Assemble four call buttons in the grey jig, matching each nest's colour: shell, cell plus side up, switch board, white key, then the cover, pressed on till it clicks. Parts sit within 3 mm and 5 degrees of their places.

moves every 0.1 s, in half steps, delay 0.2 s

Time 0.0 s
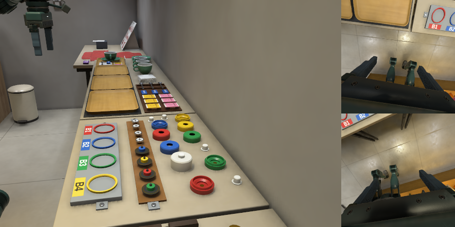C521 R378529392499600500509500400110e322485344 L396538495500600501508501400110e340496544

hold
B502499500
B508495501
B515491503
B523486504
B531482505
B537478506
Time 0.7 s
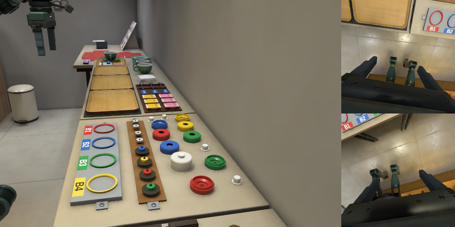C521 R385529390500600499510499400110e329485341 L402538493501600501509501400110e346496541

B543475508
B547472509
B551470509
B555468509
B557467510
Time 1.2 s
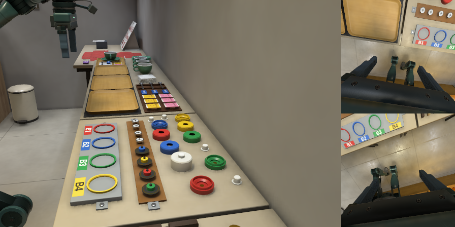C521 R412529381500600499513500401110e358485330 L426538484501600501512501401110e369496531

B558466510
B558466510
B558466510
B556467510
B554469509
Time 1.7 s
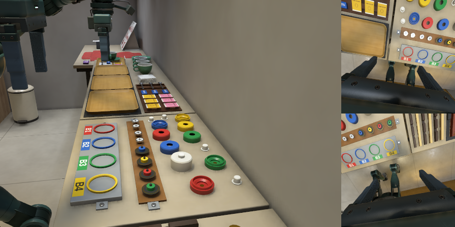C521 R449529370499600500517500401110e397485318 L459538474500600501516501401110e400496519

B550471509
B545474508
B539477507
B533480506
B527484504
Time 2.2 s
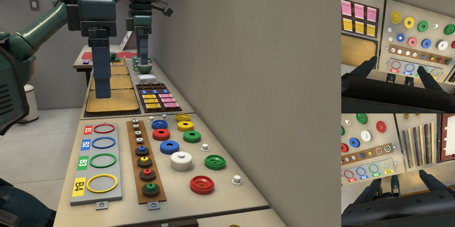C521 R478529363499600500520500402110e424485310 L484538467500600501519501402110e421496511

B520488503
B512493502
hold
hold
hold
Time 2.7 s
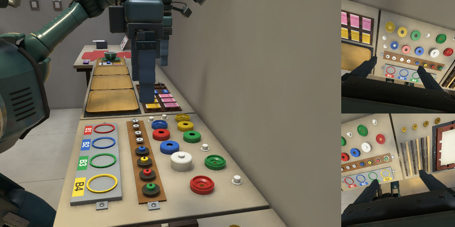C521 R491529360499600500521500402110e441485306 L496538464500600501520501402110e435496506

hold
hold
hold
L499518502500508500460
L499540504500518500460
L501562508500524500463
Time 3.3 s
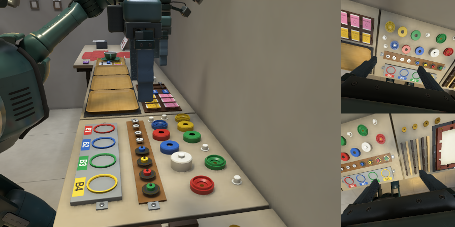C521 R490529361500600499521500402110e440485306 L496538465500600501519501402110e434497507

L501576508500526500500
L500588510500528500500e505534524
L502590511500530500500e504534521
L500592513500530500500e507540520
L500592510500528500500e508542519
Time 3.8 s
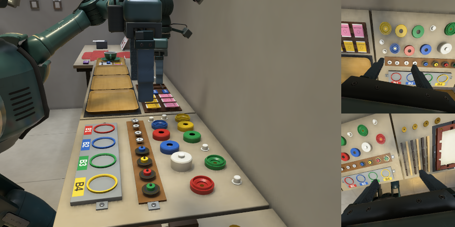C521 R490529360500600500521500402110e440485306 L496558467500600501495501400069e436506513

L500592510500528500500e508540516
L501588508500528500500e509538512
L500570507500526500500
L499548504500520500500
L499526502500512500500
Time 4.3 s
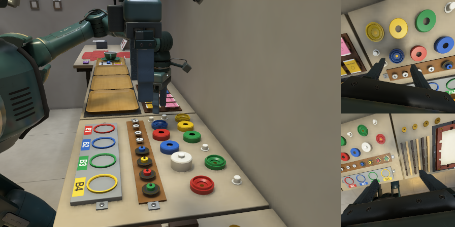C521 R490529361500600500521500402110e440485306 L496583470500600501468501405069e439516517

hold
L500500500
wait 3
R501498496501502498500
R502496491
R502492484504506498500
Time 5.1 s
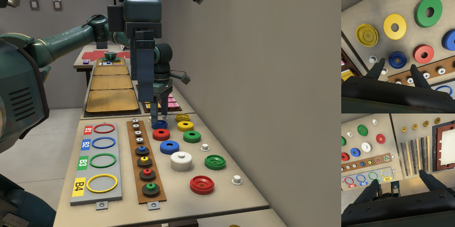C521 R490529360500600500521500402110e440485305 L496588470500600501460501408069e439518517

R504490478506508495500
R503488472509510494500
R502486467509512494500e475514474
R502484461512514494500e470516470
R501484458513516492500e470526463
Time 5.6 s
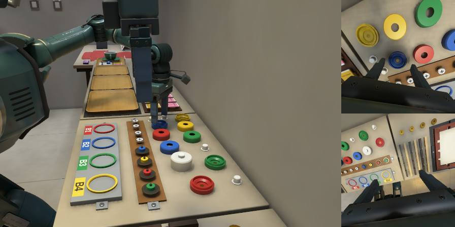C521 R491527355504600506514505401110e436489300 L496588470500600501460501408069e439518517

R502488454516516492500e472532461
R503490450519516492500e470540457
R501490448520516493500e472548457
R500494450522516494500e476554459
R500498453523516492500e477560460
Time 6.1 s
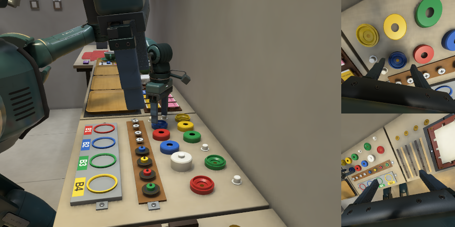C521 R492523342513597520500520402110e428499288 L496588470500600501460501408069e439518517

R501502456525514494500e482568461
R503508462526512495500e491574466
R507512470529510494500e497580470
R510514480531506496500e507582478
R513516492530504497500e521584486
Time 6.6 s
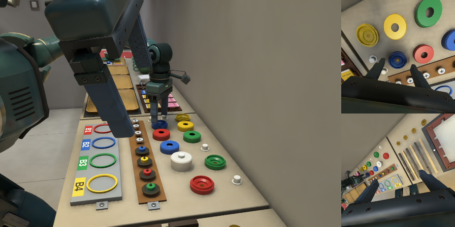C521 R492523330523588541489544411110e424519278 L496588470500600501460501408069e439518517

R516516505530500497500e532584491
R521514518530496497500
R524508535527490498500e556574509
R526504549524488498500e562558521
R525494566522484497500e572556531
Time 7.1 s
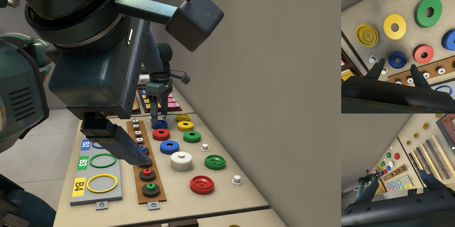C521 R496527330526574563490567426110e432539277 L495588470500600501460501408069e439518517

R526496579517480498500e580542540
R529512582508480503500e570524540
R530530577498482509500e558508536 L500500500
R529540572493484510500e549496532
R524544571490484510500e546492532
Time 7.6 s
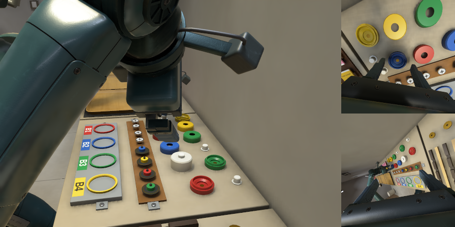C521 R504529351512562578501578438110e454551288 L496588470500600501460501408069e439518517

R519542572487484508500e543486532
R514542571485486506500e540482533
R511542568484486505500e539478534
R509542562480486503500e538474536
R507542558478488503500e533468532
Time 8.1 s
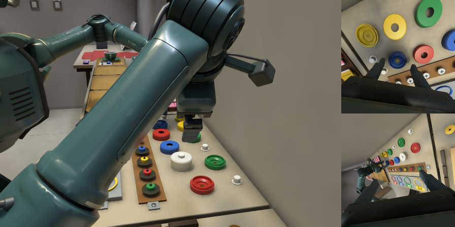C521 R510541371495571570505570429110e466547297 L496588470500600501460501408069e439518517

R504540551477488500500e530464533
R505538544476490499500e528464533 Le500498500
R505538536474492498500e522460531
R506538529475492496500e520460533
R506532522475494496500e516462529
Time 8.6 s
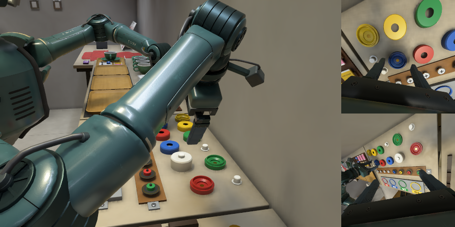C521 R511552385487585551513553416110e475537307 L496588470500600501460501408069e439518517

R509530514476496495500e512462527
R510528507476496495500e508462523
R510526503475496494500e508464526
R511522498478498493500e505464524
R512518494480500493500e503462522
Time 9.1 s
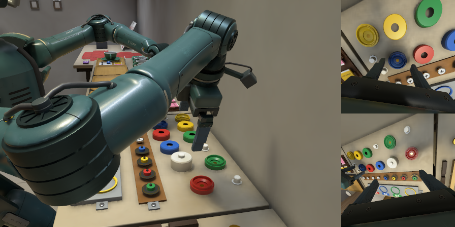C521 R514561390489595529520531407110e478526315 L496588470500600501460501408069e439518517

R513514490480500493500e501468518
R514512488480500493500e501472518
R512510487484500495500e500474517
R511506488486500495500e498476513
R510504487489502494500e498484509
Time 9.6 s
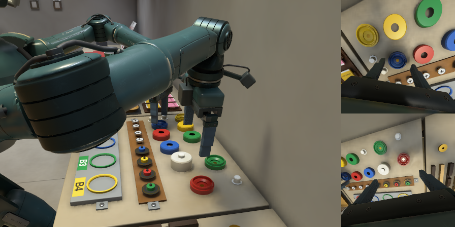C521 R517565387495599510522511403110e478518320 L496588470500600501460501408069e439518517

R508504489491502496500e498484509
R506504492492500497500e498486509
R504500495494500498500e498490506
R502500497
hold
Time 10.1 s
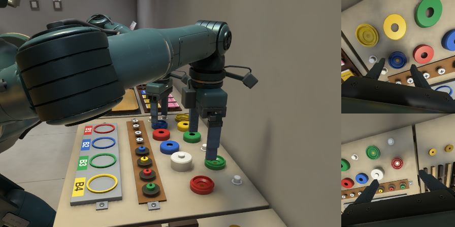C521 R520567385499600501521501402110e478514322 L496588470500600501460501408069e439518517

hold
R500500500
hold
R502510501498500499460 L500506500
R503530502498500499460 L500520503
R505554504500500500464 L500530503
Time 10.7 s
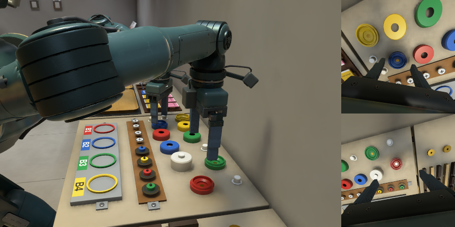C521 R520567384499600499521500402105e478514323 L496588470500600501460501408069e439518517

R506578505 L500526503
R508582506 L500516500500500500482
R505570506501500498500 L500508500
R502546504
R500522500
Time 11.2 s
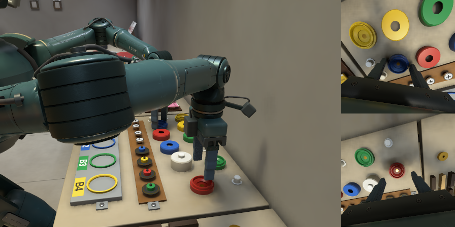C521 R521586386500600500521500402069e481522323 L496594471500600501460501408055e440521518

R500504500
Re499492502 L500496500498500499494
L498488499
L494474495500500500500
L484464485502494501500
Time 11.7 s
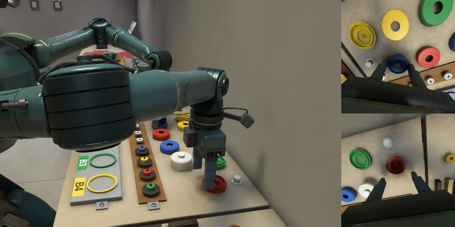C521 R522588386500600500521500402069e481522323 L495593470501600500460500408055e439521518

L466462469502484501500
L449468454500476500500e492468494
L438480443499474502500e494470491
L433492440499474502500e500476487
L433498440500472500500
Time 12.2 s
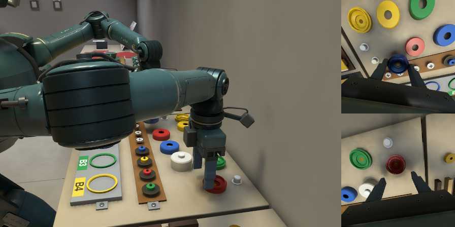C521 R521588386500600500521500402069e481522324 L485584461500600501476501403055e437514517

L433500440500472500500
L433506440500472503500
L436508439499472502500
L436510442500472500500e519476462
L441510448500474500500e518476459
